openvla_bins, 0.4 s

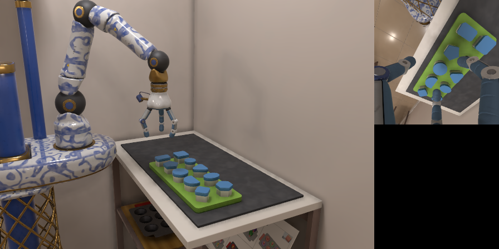R -99 26 1170, 0 96 27, 88 -12 46, 84, tips 0 -50 146, 43 25 147, -43 25 147. Base. Camera 542, 0 -96 -27

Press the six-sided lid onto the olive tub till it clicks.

done
